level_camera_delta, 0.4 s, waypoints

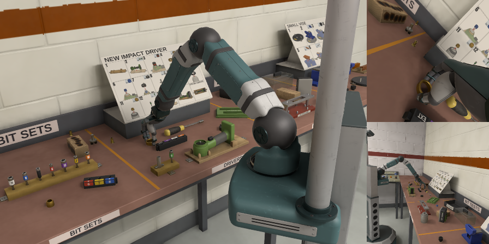R -172 669 1363, 0 100 0, -60 -1 80, 36, tips 15 19 124, 21 70 125, 4 70 126. Base. Camera 690, -2 40 92, 100 4 0

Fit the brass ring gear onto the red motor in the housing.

R507419495500500499486t501513498i500492498m500496499 B500500500
